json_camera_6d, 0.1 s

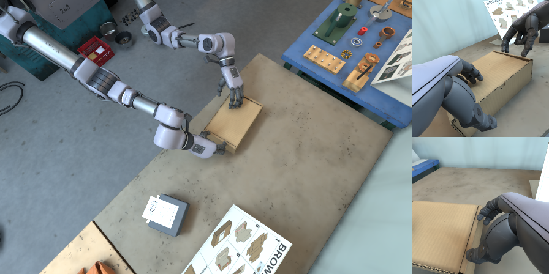R 39 9 759, 39 -21 89, 77 60 -19, 60, tips 15 9 125, 24 85 125, 5 84 125, -11 40 66, -27 37 60. L 87 -165 825, -15 67 73, -56 -66 49, 78, tips 15 -2 124, 25 -92 126, 5 -97 125, -16 -106 122, -37 -90 109. Base. Camera 802, -5 -35 -93
{"right": {"position": [0.039, 0.009, 0.759], "rotation": [0.499, -0.767, -0.403, 0.773, 0.604, -0.195], "gripper": 0.060, "thumb": [0.015, 0.009, 0.125], "index": [0.024, 0.085, 0.125], "middle": [0.005, 0.084, 0.125], "ring": [-0.011, 0.040, 0.066], "little": [-0.027, 0.037, 0.060]}, "left": {"position": [0.087, -0.165, 0.825], "rotation": [-0.814, 0.335, -0.475, -0.562, -0.663, 0.494], "gripper": 0.078, "thumb": [0.015, -0.002, 0.124], "index": [0.025, -0.092, 0.126], "middle": [0.005, -0.097, 0.125], "ring": [-0.016, -0.106, 0.122], "little": [-0.037, -0.090, 0.109]}, "base": [0.000, 0.000, 0.000]}

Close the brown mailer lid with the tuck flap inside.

{"right": {"position": [0.038, 0.008, 0.761], "rotation": [0.499, -0.768, -0.402, 0.772, 0.604, -0.197], "gripper": 0.059, "thumb": [0.014, 0.011, 0.125], "index": [0.024, 0.085, 0.125], "middle": [0.005, 0.084, 0.125], "ring": [-0.011, 0.040, 0.066], "little": [-0.027, 0.037, 0.059]}, "left": {"position": [0.086, -0.167, 0.820], "rotation": [-0.814, 0.335, -0.474, -0.561, -0.663, 0.496], "gripper": 0.096, "thumb": [0.015, 0.010, 0.124], "index": [0.026, -0.102, 0.125], "middle": [0.005, -0.106, 0.125], "ring": [-0.016, -0.103, 0.123], "little": [-0.039, -0.100, 0.105]}, "base": [0.000, 0.000, 0.000]}
